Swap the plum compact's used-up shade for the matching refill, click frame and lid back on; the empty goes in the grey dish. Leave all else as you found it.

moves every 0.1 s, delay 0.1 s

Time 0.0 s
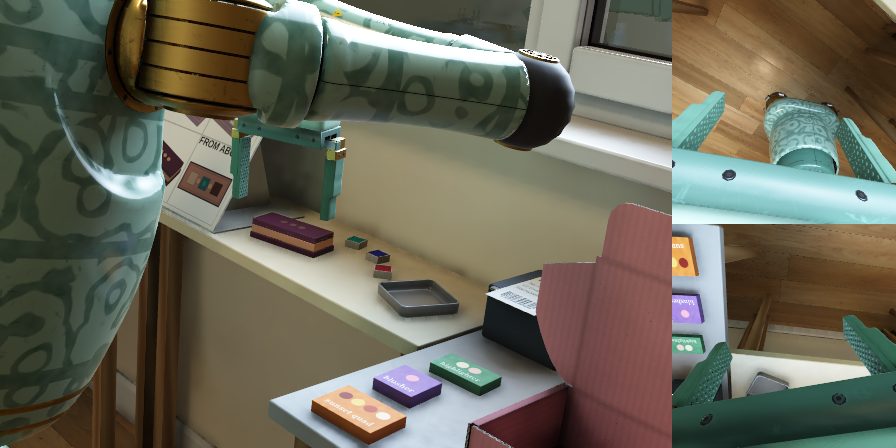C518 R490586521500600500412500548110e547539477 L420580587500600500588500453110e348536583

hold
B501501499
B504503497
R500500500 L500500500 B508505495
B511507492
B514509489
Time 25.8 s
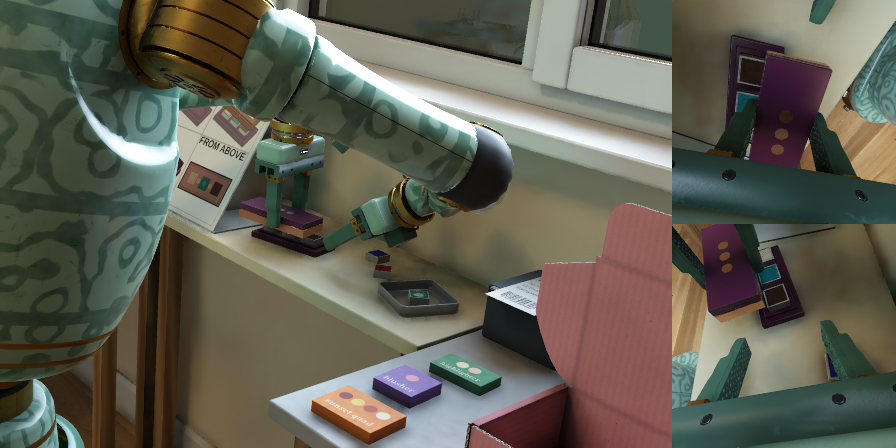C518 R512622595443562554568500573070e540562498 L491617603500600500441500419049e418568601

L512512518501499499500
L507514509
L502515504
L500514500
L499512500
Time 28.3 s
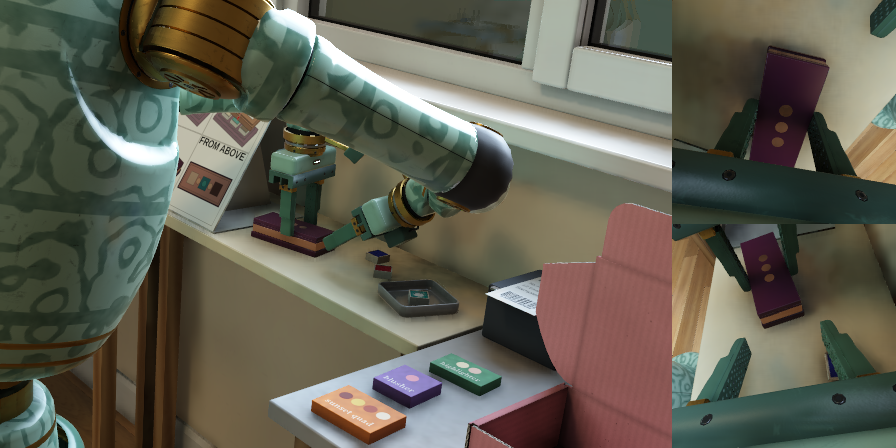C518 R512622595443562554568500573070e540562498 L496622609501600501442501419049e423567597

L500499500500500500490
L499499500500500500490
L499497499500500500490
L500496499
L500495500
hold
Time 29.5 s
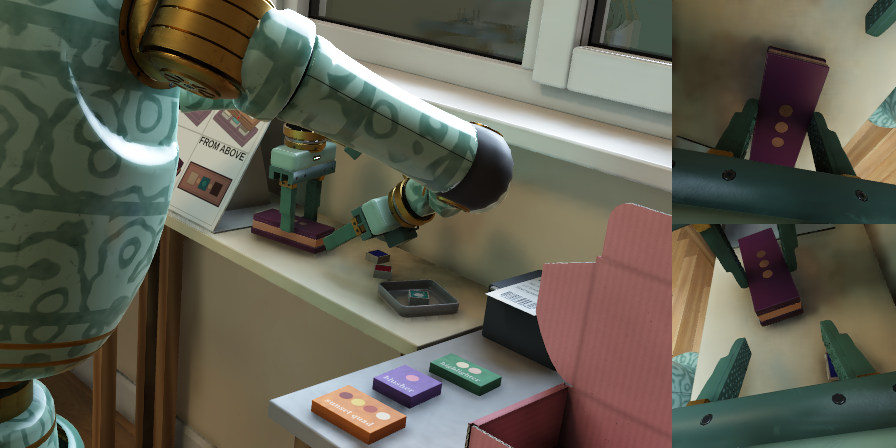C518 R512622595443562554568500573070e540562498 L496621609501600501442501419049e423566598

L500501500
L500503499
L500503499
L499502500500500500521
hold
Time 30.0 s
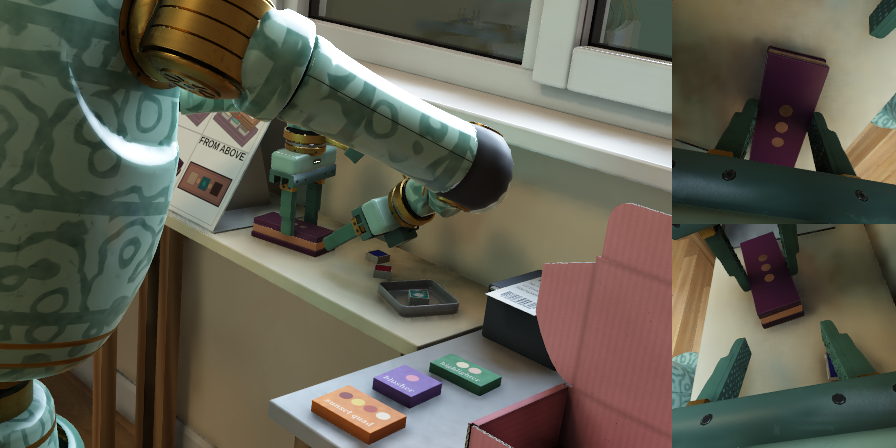C518 R512622595443562554568500573070e540562498 L496622609501600501441501419064e424567597

hold
L500500499
L500497499
L500492499
R499496497500499500520 L498484499
R499490492 L495476498
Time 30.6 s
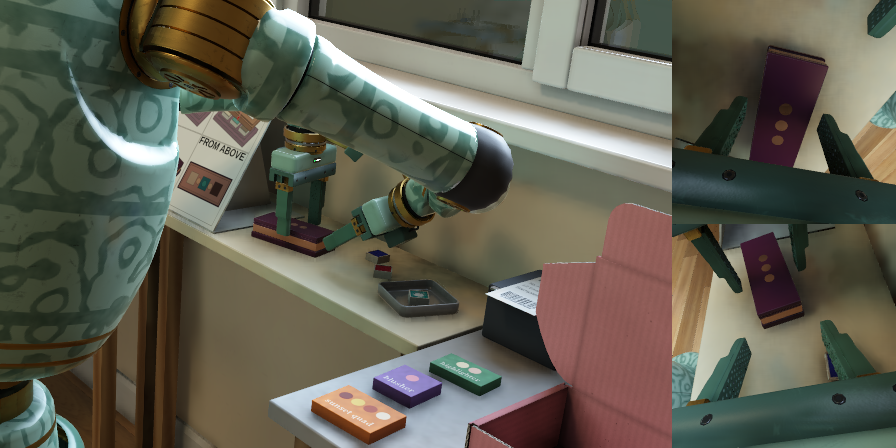C518 R512621595442562554568500573070e540562497 L496620609501600500442501419070e423566598

R498480484 L487472496500500500520
R497469476 L476472491
R497468475 L468474488
R498475480 L463478486
R498485488 L467483488
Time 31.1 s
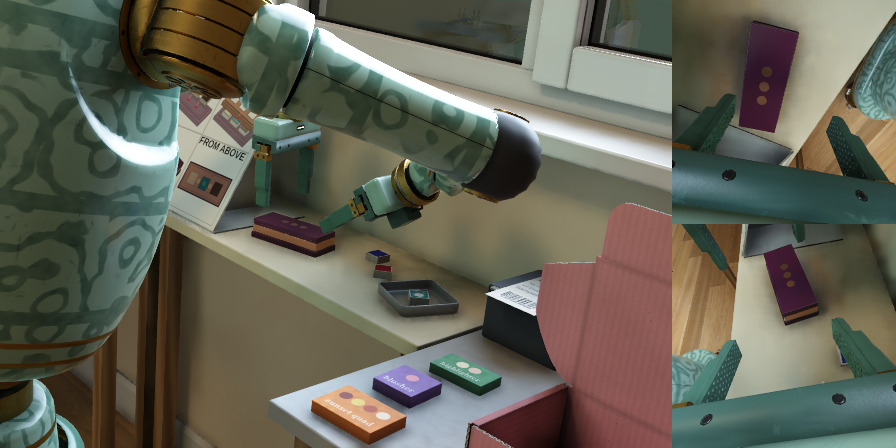C518 R512610587443562554568500573090e545556487 L487608606502600501442502419090e414566605

L477489491
L487494495
L494497497
hold
hold
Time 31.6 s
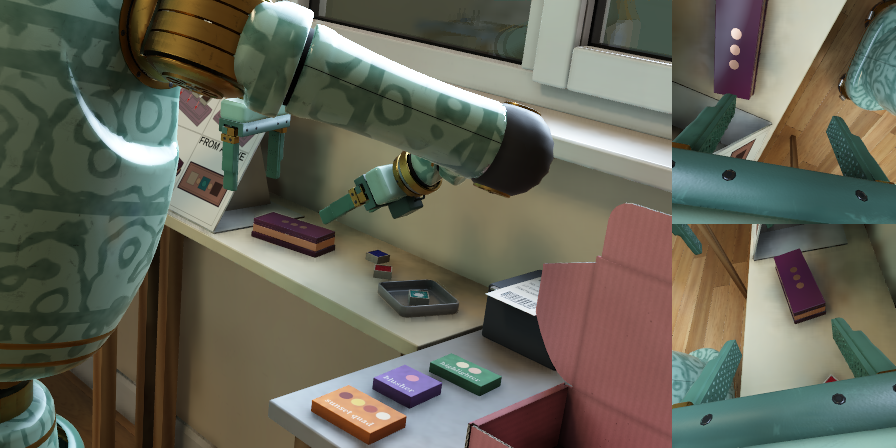C518 R512607584442562554568500573090e546554484 L477602601501600501442501419090e406563612

hold
hold
hold
hold
hold
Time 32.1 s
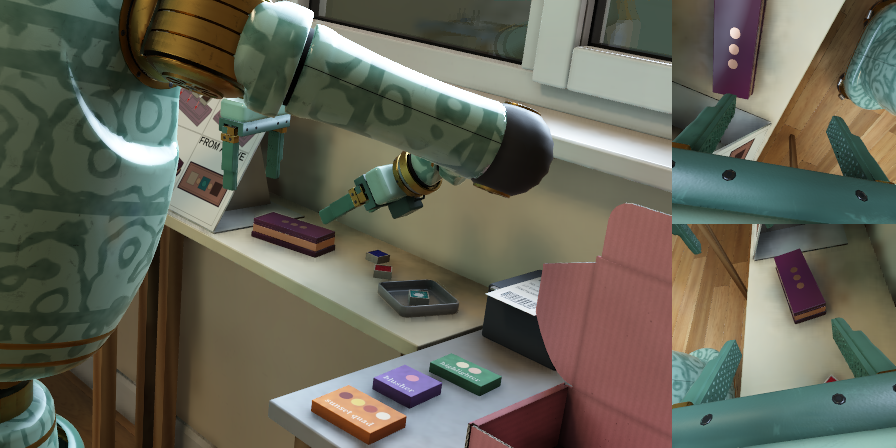C518 R512607584442561553568500573090e546554484 L477602601501600500442501419090e406563612

hold
hold
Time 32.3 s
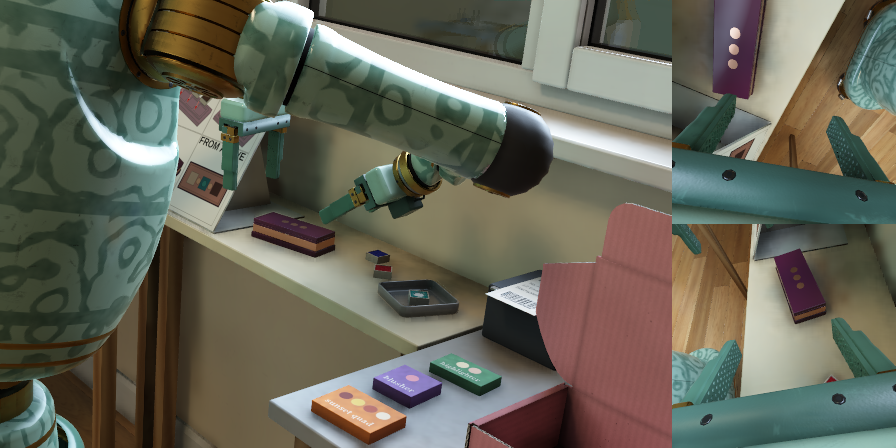C518 R512607584442561553568500573090e546554484 L477602601501600500442501419090e406563612

hold
R500499499
done
